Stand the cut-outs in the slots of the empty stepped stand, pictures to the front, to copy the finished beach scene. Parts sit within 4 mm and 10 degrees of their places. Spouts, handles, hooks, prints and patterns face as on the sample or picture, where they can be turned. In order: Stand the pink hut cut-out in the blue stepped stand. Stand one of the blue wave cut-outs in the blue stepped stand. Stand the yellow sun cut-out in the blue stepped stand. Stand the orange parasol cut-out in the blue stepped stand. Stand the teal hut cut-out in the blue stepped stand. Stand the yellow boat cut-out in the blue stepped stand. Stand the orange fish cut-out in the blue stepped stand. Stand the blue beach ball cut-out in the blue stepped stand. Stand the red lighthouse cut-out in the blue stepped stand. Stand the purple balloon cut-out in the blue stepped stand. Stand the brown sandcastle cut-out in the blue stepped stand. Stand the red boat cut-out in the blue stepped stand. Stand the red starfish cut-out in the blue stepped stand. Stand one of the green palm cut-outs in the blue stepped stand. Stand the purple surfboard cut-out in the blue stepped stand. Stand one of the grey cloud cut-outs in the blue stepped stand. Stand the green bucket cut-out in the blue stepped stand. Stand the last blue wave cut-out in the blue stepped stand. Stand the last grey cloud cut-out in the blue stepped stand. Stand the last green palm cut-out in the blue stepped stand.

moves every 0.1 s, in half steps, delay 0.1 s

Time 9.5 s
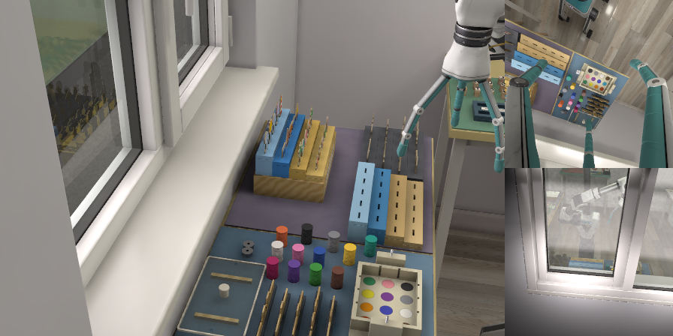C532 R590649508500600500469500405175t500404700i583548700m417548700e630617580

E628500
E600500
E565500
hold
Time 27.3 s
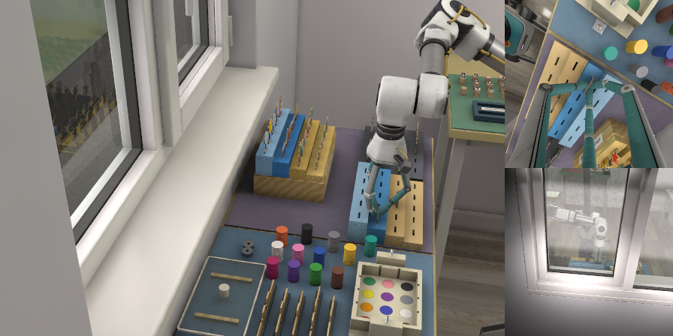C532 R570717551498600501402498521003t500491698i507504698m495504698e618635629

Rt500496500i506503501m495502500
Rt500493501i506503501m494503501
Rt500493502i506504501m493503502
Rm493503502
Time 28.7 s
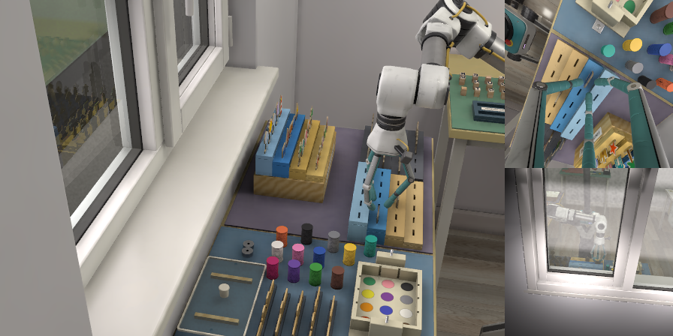C532 R570710553498600502402498521027t500480699i517510700m483510700e619633630

R545448593
R554462607
R554474613501500497500e559500603
R556482614e564502599
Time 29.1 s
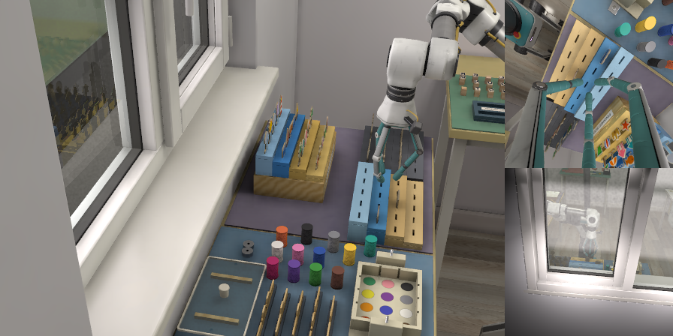C532 R577702569497600501402497521027t500480699i517510700m483510700e627629643

R558488612501500497500e568510600
R556494614499500498500e573518600
R556498614e578522597
R556498614
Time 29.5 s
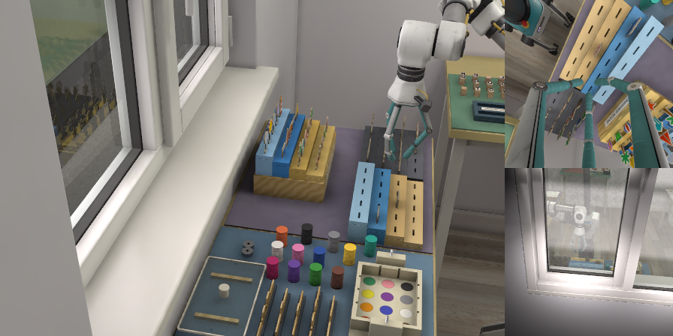C532 R587701589498600501402498521027t500480699i517510700m483510700e640630661

R556498614501500497500
R556500614
R556504612
R556510612499502498500e593546573
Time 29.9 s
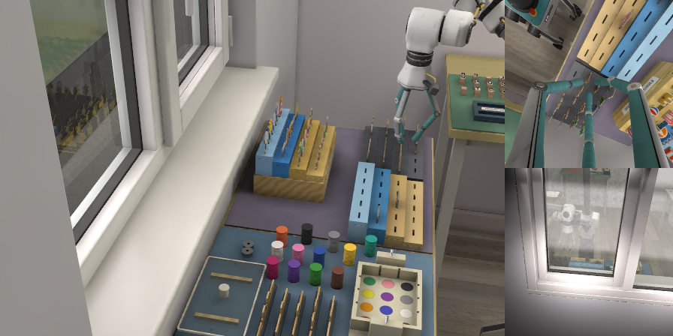C532 R597701609499600500402499521027t500480699i517510700m483510700e655634677

R555516610e595548566
R550524601
R545530586501500497500
R531544562
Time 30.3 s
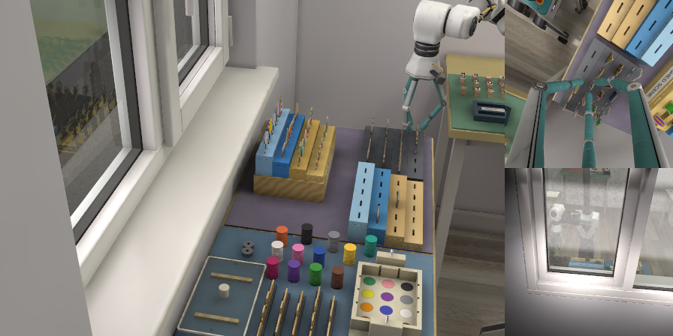C532 R606704628499600499402499522027t500480699i517510700m483510700e671642689

R520554536
R509556514
R503548501
R501530497
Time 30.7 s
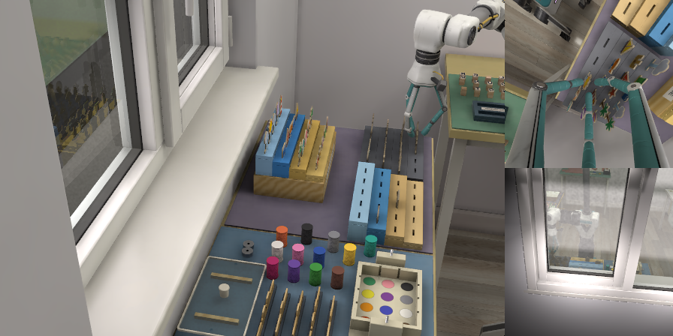C532 R609713635500600500402500522027t500480699i517510700m483510700e678650694

R501514496
hold
R501498497
hold
Rt500502500i498498500m503498500
R507502496t500505500i496497500m505497500
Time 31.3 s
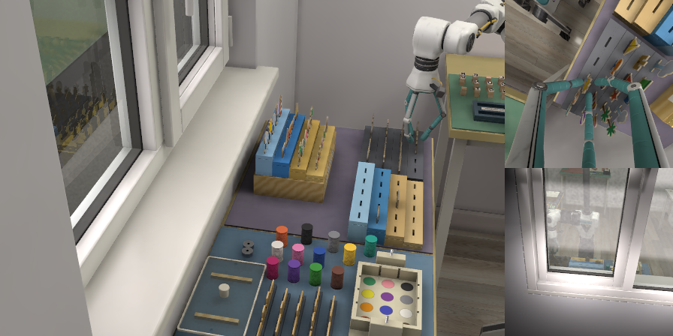C532 R609717635500600500402500522027t500480699i517510700m483510700e678652694

R511506494i496497500
Rt500505500i495498500m505497500
Rt500505500i495498500m505497500
Rt500505500i495497500m505497500
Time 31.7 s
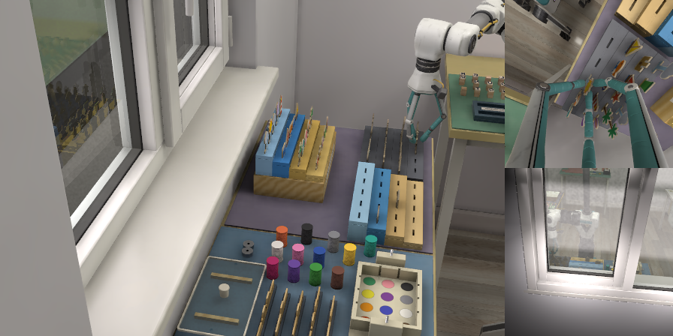C532 R610718635500600500402500522015t500486699i512507700m488507700e678652695

Rt500505500i496497500m505497500
R501492497t500505500i496497500m505497500
R501486497t500499500i495497500m501499500
R501466496t500502499i498498499m503498499e503484495
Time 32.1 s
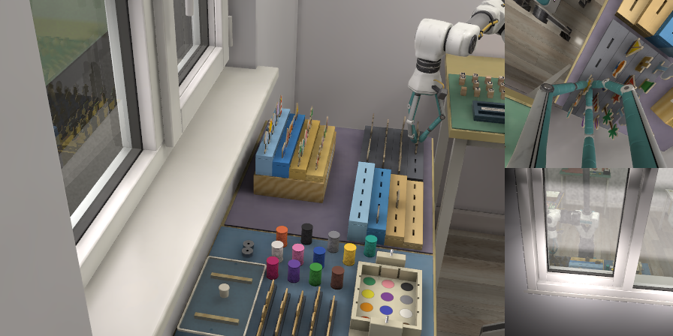C532 R610718635500600500402500522004t500491700i507504700m494504700e679653695

R496446489t500508497i493495496m509494496
R481428468t500514495i487492493m515491493
R464422442t500515494i483490492m518489491
R450430418
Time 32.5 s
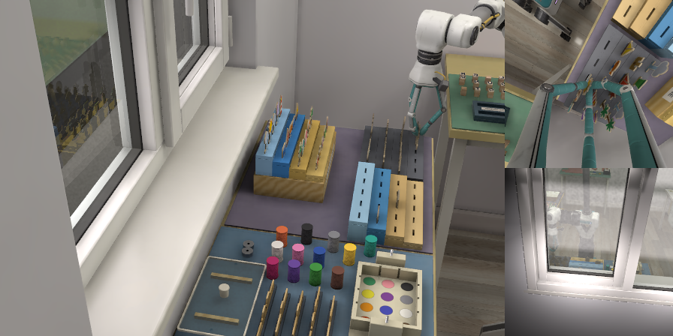C532 R609710633500600500402500522000t500492699i505503699m496503700e677648693

R439444402t500513495e412444443
R434460393e404448432
R430472390e405456428
R430482388e404470426
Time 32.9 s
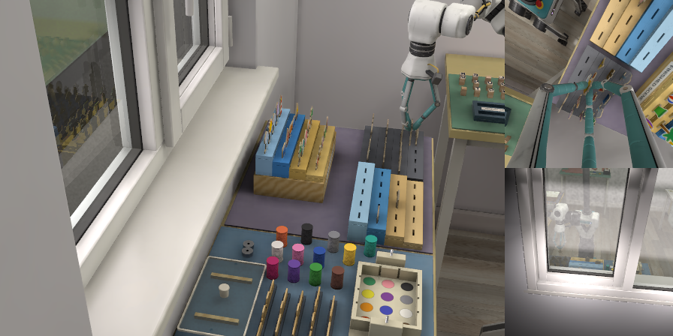C532 R599700618501600500402501522000t500492699i504503699m496503699e662638683

R430492388e407476421
R430496388e410482418
R430498388e415486414
R430498388t500513495e419494413
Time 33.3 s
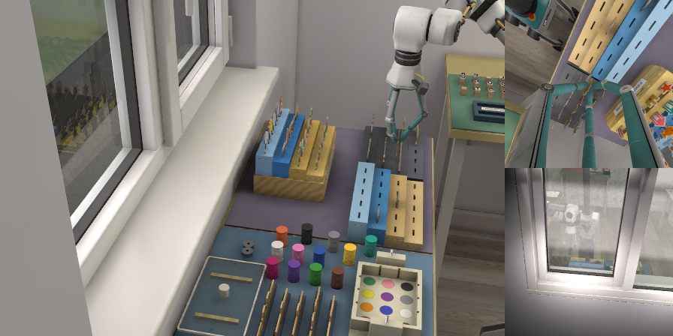C532 R587698599501600501402501522000t500492699i504503699m496503699e646632668

R430502388e421498406
R428504389e426502402
R432508390e430508401
R437510397e439510404
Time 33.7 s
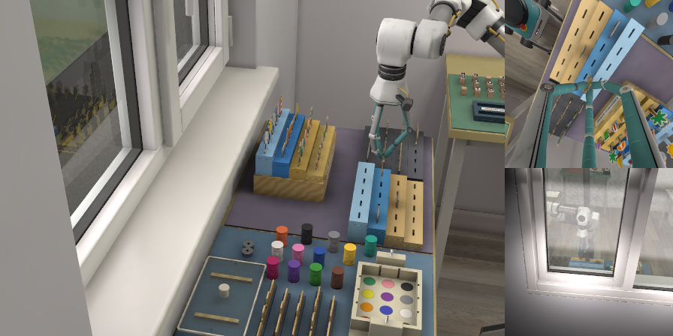C532 R574699580501600500402501522000t500493699i504503699m496503699e632630651

R442514407
R455520428
R469522449
R484518471
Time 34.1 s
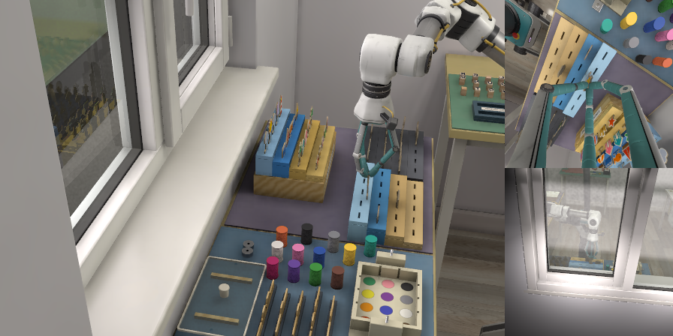C532 R564701564501600500402501522000t500493699i504503699m496503699e622631635

R496512487
R499506496
hold
hold
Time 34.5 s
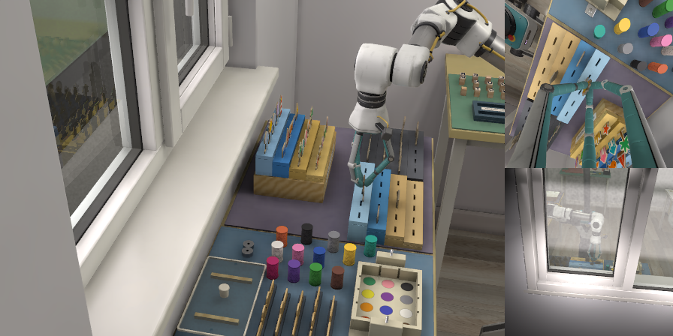C532 R562704561501600500402501522000t500493699i504504699m496503699e620633632

hold
R499492492
R496484487
R492476482
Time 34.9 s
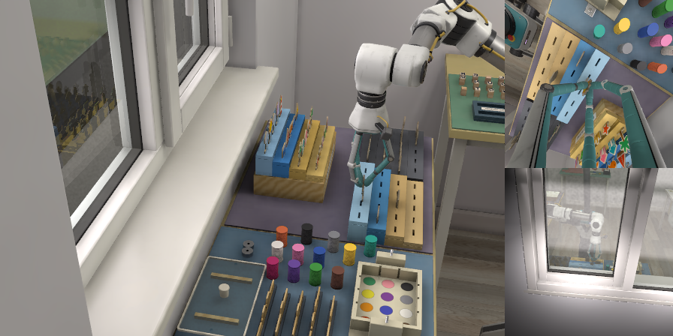C532 R562704561500600500402500522000t500493699i504504699m496503699e620633632

R492476482
R496490487
R498504492
R501512496
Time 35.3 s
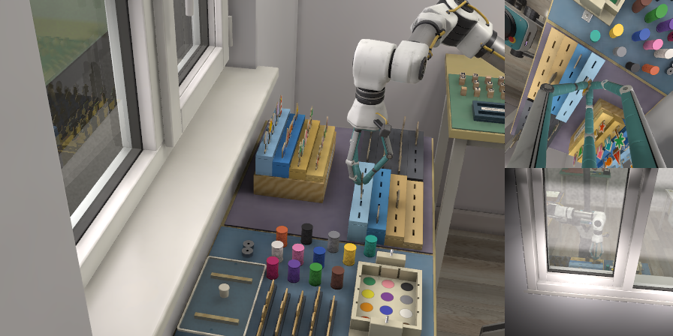C532 R560701558500600500402500522000t500493699i504504699m496503699e619632629

R501510497
hold
R501500497
hold
hold
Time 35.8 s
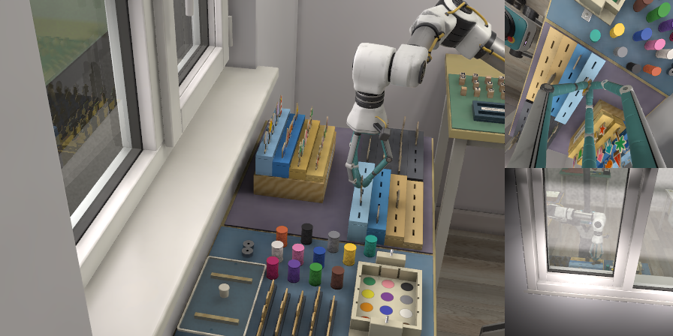C532 R560703558500600500402500522000t500493699i504504699m496503699e618633629

R506498504491500505500
R509498510482500510500
R514498517475500513500e524512585
R514498518475500513500e527514584
R510498511482500508500e519510559
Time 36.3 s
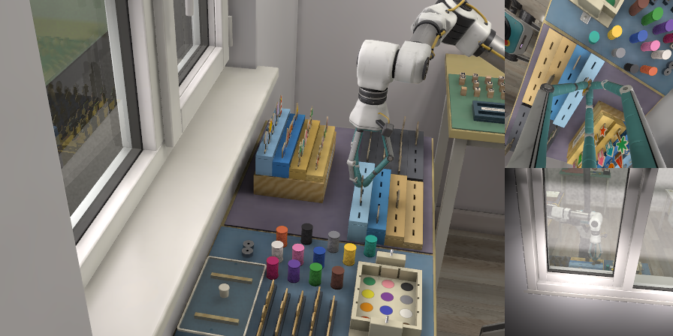C532 R561703559496600492402498522000t500493699i504504699m496503699e621634637

Re507510529
hold
hold
hold
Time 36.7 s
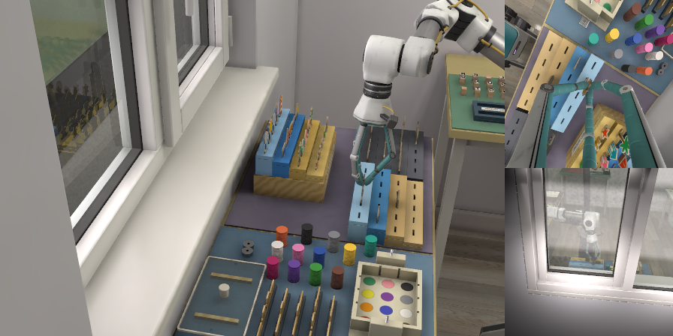C532 R562703560492598484403496522000t500493699i504504699m496503699e624635644

R501498497
R501502496
R501510496501502502500
R501514496
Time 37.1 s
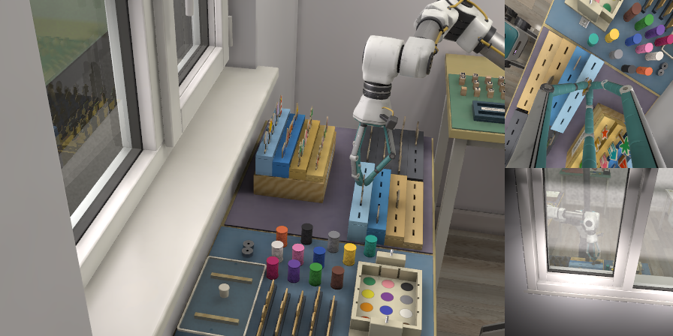C532 R561703560492598484403496522000t500493699i504504699m496503699e624635644

R501518497
R499516498500500500500
R499512498
hold
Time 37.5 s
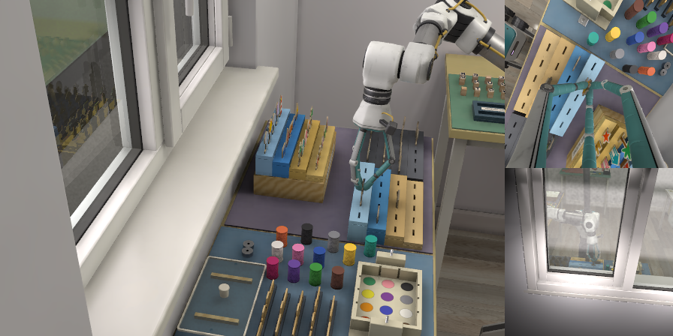C532 R561706560492598484403496523000t500493699i504504699m496503699e623636644

hold
Rt500497499i504501499m496501499
hold
Rt500497499i505502500
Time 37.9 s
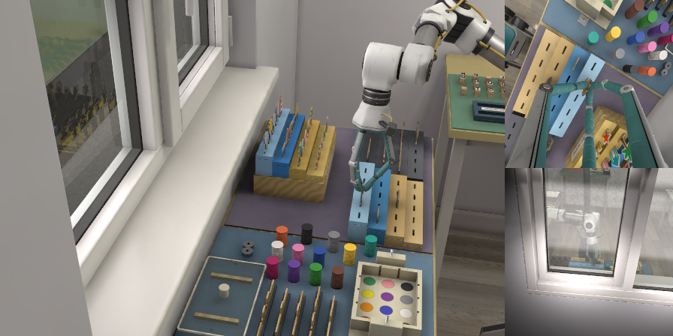C532 R561707560492598484403496523003t500490698i506504698m495504699e623637645

Rt500497499i506503501m495502500
Rt500495500i506503501m494503501
Rt500492502i506503501m494503501
Ri505503501m494503501
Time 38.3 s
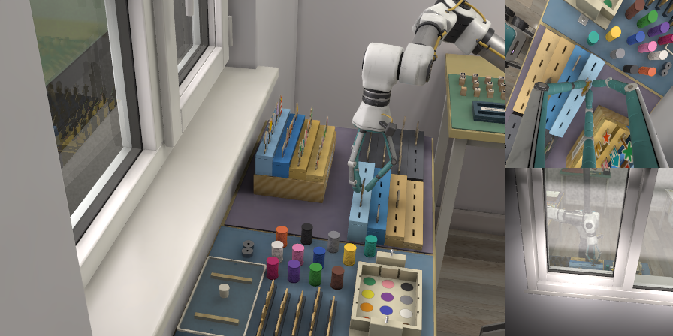C532 R561707560492598484403496523016t500485697i513507699m488507699e623637645

Rm495503500
Ri502501500m497502500
hold
hold
R497476499
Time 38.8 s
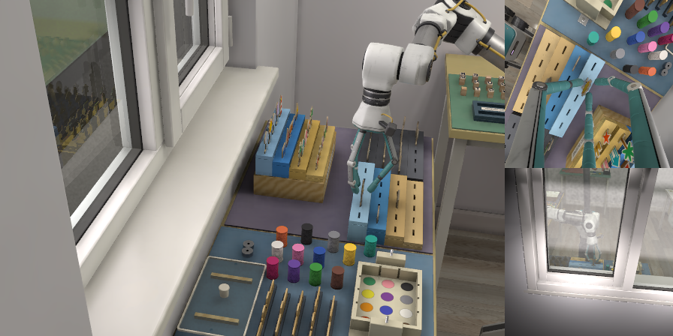C532 R561707560492598484403496523027t500481699i517510700m483510699e623637645

R498454501
R504440511
R518444528
R536456558e539482548
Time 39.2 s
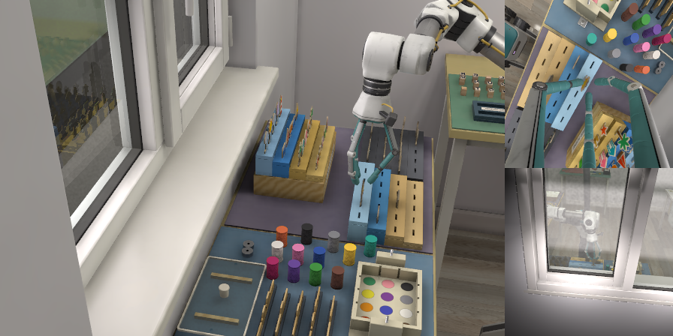C532 R561700561492598484403496523027t500481699i517510700m483510699e624635644

R553466586504500499500
R566476605505500496500
R571484614507500496500
R572492615507500496500e570508586
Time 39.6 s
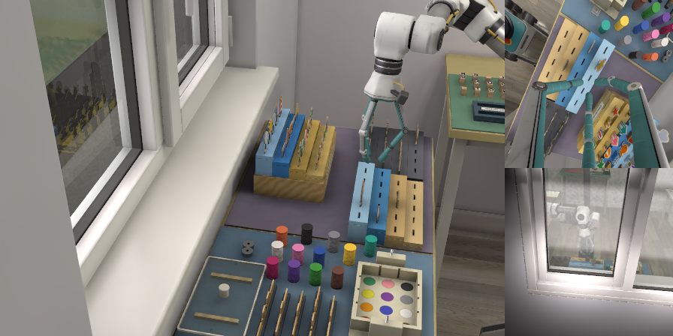C532 R570694576492599486403496523027t500481699i517510700m483510699e632632655

R573494615509498495500e573510581
R574496617509498495500e581510579
R573498615509500495500e579518575
R572500617509500495500e581528574
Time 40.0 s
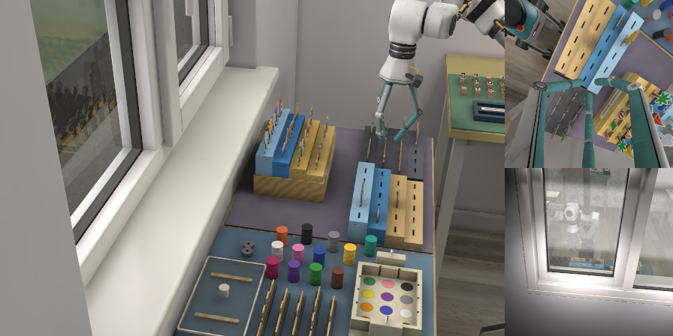C532 R582694597494599490402497522027t500481699i517510700m483510699e646633670

R572498615509500495500e584530569
R572500615509500495500e586532564
R573506615509500495500e589534559
R573518613509500495500
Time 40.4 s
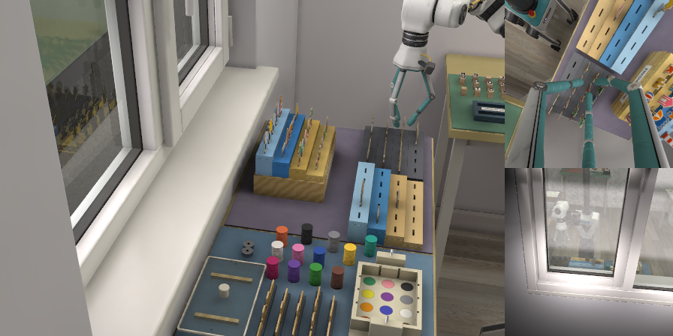C532 R595694618497600494402498522027t500481699i517510700m483510699e661637682

R570530610509500495500
R566548605509500495500
R560566594
R547582573
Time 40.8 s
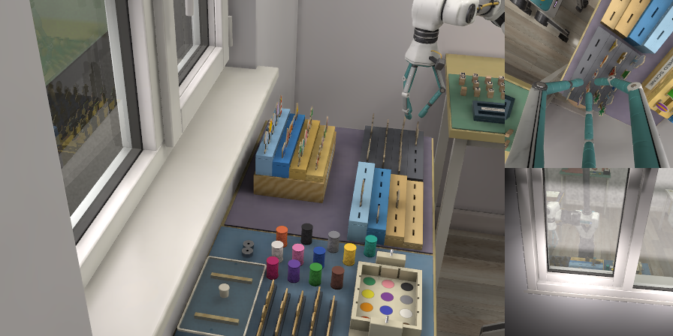C532 R607700637499600499402499522027t500481699i517510700m483510699e677646692

R533590550e553558527
R517580526
R507562508
R502536499
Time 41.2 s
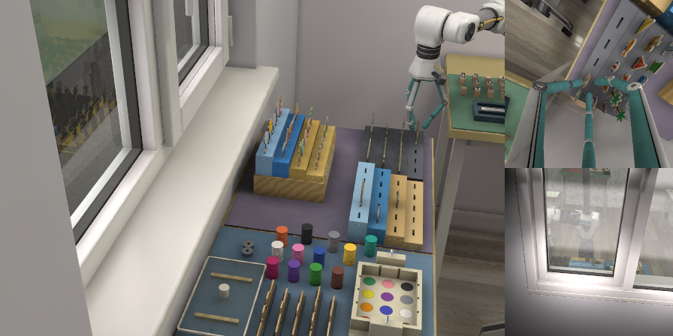C532 R612715646500600499402500522027t500481699i517510700m483510699e687656697

hold
R501502497
hold
hold
R503502497t500504500i495497500m504498500
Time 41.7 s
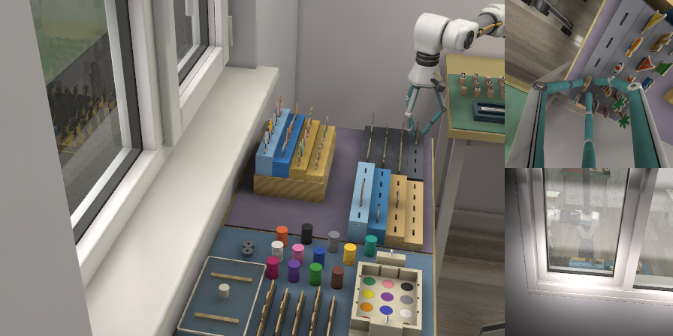C532 R612719646500600500402500522027t500481699i517510700m483510699e687658698

R507504496502500499500
R507504496t500504500i495497500m504498500
Rt500504500i495497500m504498500
Rt500504500i496497500m504498500
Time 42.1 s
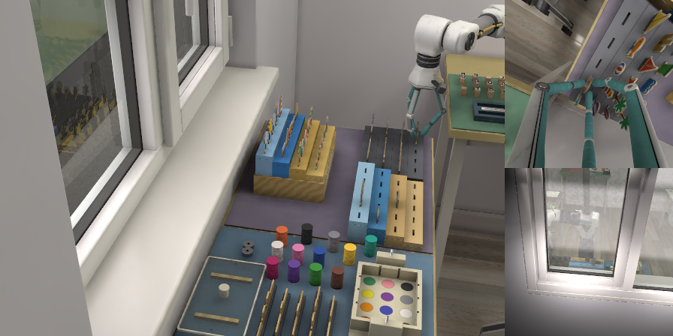C532 R613720646500600500402500522016t500485699i512507700m487508699e688658698

Rt500504500i495497500m504498500
R501494497t500504500i495498500m504498500
R501486497t500504500i495498500m504497500
R500464494t500499500i499499499m504497500
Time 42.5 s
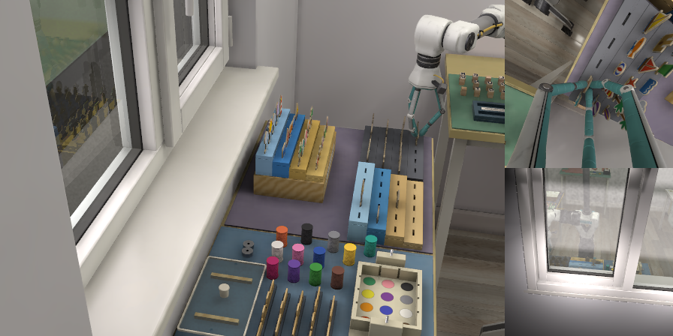C532 R613719646500600500402500522005t500490699i506504700m492505699e688658698

R495444485i501499499m504497500
R483434455t500501500i499499500m501499500
R471434423t500507498i492495497m506496497e441444473
R461446395t500512496i485492494m512493494e415436460
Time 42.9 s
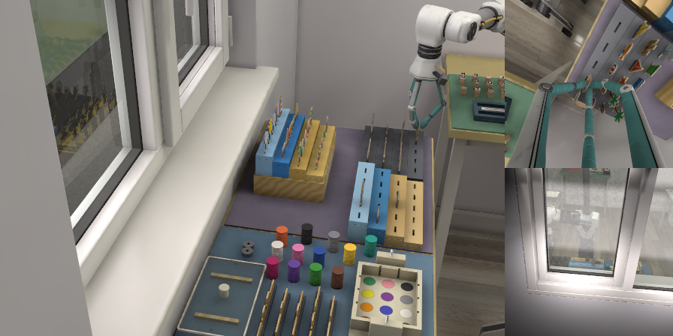C532 R611711642500600500402500522003t500489700i506503700m495503700e685655697

R456458378t500515494i482489491m517490491e406434451
R453472370m516491492
R453482368
R452492366t500512496
